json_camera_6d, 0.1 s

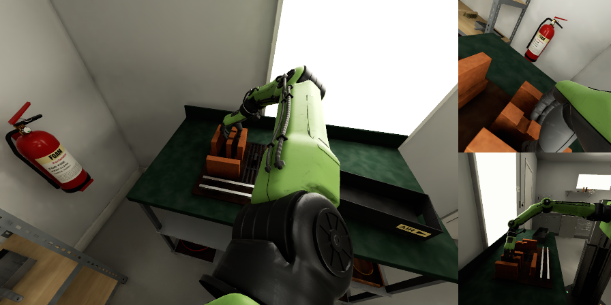R 11 -73 833, 0 71 70, -99 -11 11, 33, tips 15 23 124, 21 71 125, 4 71 125, -12 71 122. Base. Head -60 45. Camera 639, 0 -71 -70
{"arm": {"position": [0.011, -0.073, 0.833], "rotation": [-0.158, 0.694, -0.703, -0.987, -0.111, 0.113], "gripper": 0.033, "thumb": [0.015, 0.023, 0.124], "index": [0.021, 0.071, 0.125], "middle": [0.004, 0.071, 0.125], "ring": [-0.012, 0.071, 0.122]}, "base": [0.000, 0.000, 0.000], "head": [-1.053, 0.781]}

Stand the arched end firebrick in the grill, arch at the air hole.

{"arm": {"position": [0.011, -0.073, 0.833], "rotation": [-0.158, 0.693, -0.703, -0.987, -0.111, 0.113], "gripper": 0.027, "thumb": [0.015, 0.028, 0.124], "index": [0.021, 0.067, 0.125], "middle": [0.004, 0.066, 0.125], "ring": [-0.012, 0.066, 0.122]}, "base": [0.000, 0.000, 0.000], "head": [-1.053, 0.781]}
